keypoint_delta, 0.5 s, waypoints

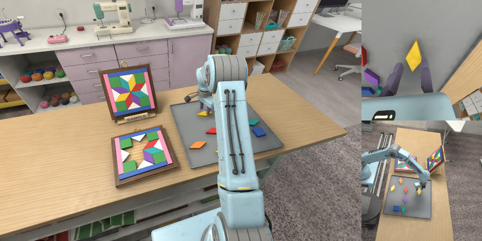R 116 599 700, 0 100 0, -59 0 81, 40. Base. Head -17 45. Camera 1507, 0 71 71, 100 0 0

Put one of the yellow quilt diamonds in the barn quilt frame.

R502520501499501499500501500 B500500500
